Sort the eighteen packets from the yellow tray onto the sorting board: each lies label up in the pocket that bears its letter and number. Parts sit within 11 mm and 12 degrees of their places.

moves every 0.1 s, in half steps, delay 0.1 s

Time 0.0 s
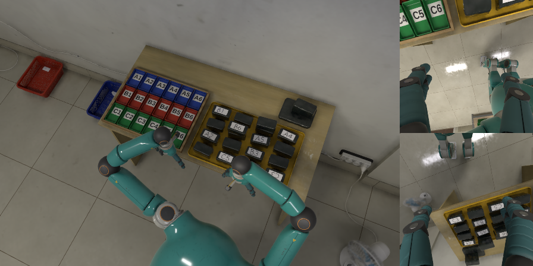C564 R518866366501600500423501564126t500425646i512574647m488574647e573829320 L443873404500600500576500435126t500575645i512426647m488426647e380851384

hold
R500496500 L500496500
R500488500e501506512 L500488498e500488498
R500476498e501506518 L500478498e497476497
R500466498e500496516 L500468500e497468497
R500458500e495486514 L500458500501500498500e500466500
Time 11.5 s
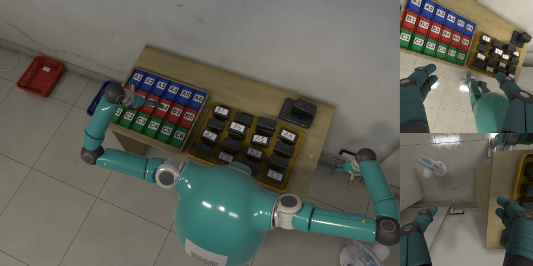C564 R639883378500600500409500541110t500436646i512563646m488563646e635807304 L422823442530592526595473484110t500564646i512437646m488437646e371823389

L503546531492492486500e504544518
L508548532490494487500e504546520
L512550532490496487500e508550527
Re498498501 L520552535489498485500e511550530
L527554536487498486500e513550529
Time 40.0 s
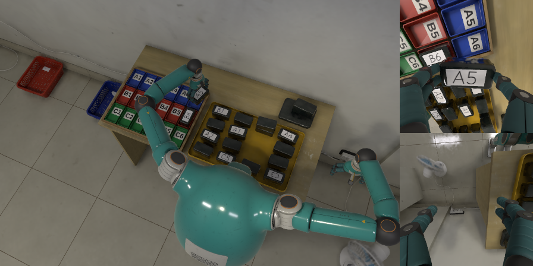C564 R639883378500600500409500541110t500436646i512563646m488563646e635807304 L469896503501600500566500575094t500557646i512446647m488446647e419835449

L411520566500462500500
L428534554500470500500
L454552534501480502500
L475562518503490501500
L491544509503496501500
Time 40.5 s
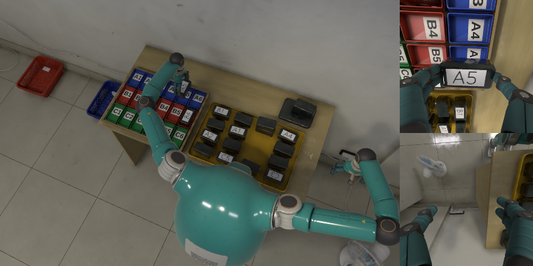C564 R639883378500600500409500541110t500436646i512563646m488563646e635807304 L449905516500600500542500591094t500557646i512446647m488446647e419838449

L499516503
hold
hold
L500500500
hold
hold
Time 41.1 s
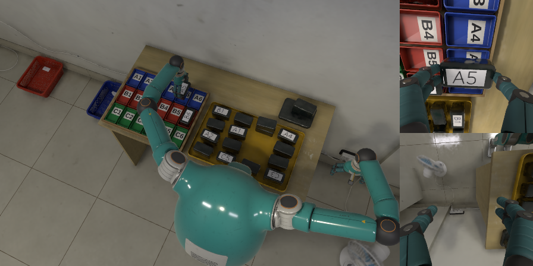C564 R639883378500600500409500541110t500436646i512563646m488563646e635807304 L448909517500600500541500591094t500557646i512446647m488446647e420841449

hold
L499514503499500498500
L501530506
L501548506
L500556504
L500546500
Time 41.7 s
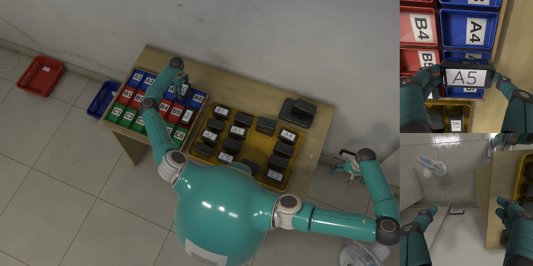C564 R639884378500600500409500541110t500436646i512563646m488563646e635807304 L448915518501600500541500591094t500557646i512446647m488446647e422844449

L500524500
L500510500
L500506500
hold
hold
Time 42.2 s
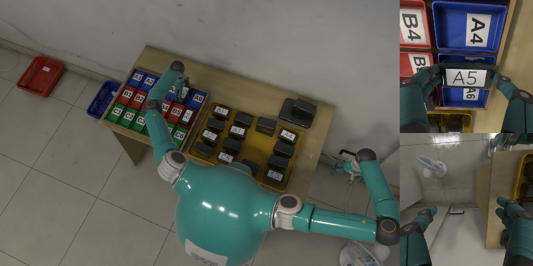C564 R639883377500600500409500541110t500436646i512563646m488563646e635807304 L448922518500600500541500591094t500557646i512446647m488446646e424847450

hold
Lt500493501i500505501m500506501
L500504500t500499500i500500501m500500501
Lt500501500i500498500m500498500
L500498500t500503500i500497500m500497500
L501480497500500500500t500504500i500497500m500497500
